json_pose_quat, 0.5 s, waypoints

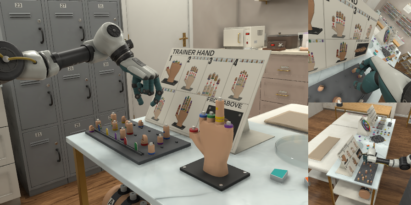R 495 -435 125, 0 0 -100, 31 -95 0, 26, tips 15 27 124, 24 67 125, 6 67 125, -10 40 66, -22 39 60. Base. Camera -164 -984 331, 76 60 -24, 61 -79 -5
{"arm": {"position": [0.495, -0.435, 0.125], "rotation": [0.002, 0.988, 0.156, 0.002], "gripper": 0.026, "thumb": [0.015, 0.027, 0.124], "index": [0.024, 0.067, 0.125], "middle": [0.006, 0.067, 0.125], "ring": [-0.010, 0.040, 0.066], "little": [-0.022, 0.039, 0.060]}, "base": [0.000, 0.000, 0.000]}

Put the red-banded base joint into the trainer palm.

{"arm": {"position": [0.478, -0.365, 0.072], "rotation": [0.000, 0.998, -0.055, 0.001], "gripper": 0.025, "thumb": [0.015, 0.026, 0.124], "little": [-0.021, 0.040, 0.059]}, "base": [0.000, 0.000, 0.001]}
